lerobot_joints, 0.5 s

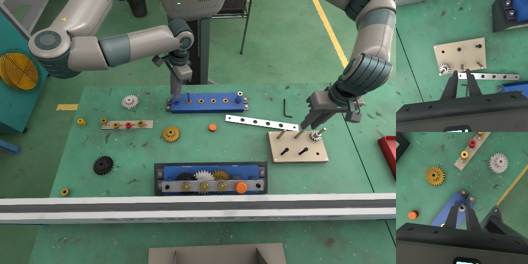R joints 86 30 -98 134 -100 97 -5, 424 -140 88, 7 -19 -98, -94 -35 0, 20. L joints 85 43 -82 84 -94 93 -149, 685 312 133, 0 0 -100, -17 -99 0, 25. Torso joints 739. Base. Camera 933 -126 736, -44 7 -90, 18 98 -1
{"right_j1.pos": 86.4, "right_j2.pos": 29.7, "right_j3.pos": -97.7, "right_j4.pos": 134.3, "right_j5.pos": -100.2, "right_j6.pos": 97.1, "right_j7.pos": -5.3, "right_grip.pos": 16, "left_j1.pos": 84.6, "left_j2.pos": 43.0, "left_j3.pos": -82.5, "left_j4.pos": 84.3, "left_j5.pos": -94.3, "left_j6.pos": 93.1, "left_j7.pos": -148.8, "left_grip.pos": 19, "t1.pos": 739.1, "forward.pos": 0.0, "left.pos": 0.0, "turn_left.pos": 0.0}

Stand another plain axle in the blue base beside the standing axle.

{"right_j1.pos": 86.3, "right_j2.pos": 30.1, "right_j3.pos": -97.8, "right_j4.pos": 134.4, "right_j5.pos": -100.4, "right_j6.pos": 97.1, "right_j7.pos": -5.5, "right_grip.pos": 0, "left_j1.pos": 84.6, "left_j2.pos": 42.8, "left_j3.pos": -82.5, "left_j4.pos": 84.5, "left_j5.pos": -94.3, "left_j6.pos": 93.1, "left_j7.pos": -148.5, "left_grip.pos": 19, "t1.pos": 739.1, "forward.pos": 0.0, "left.pos": 0.1, "turn_left.pos": 0.0}
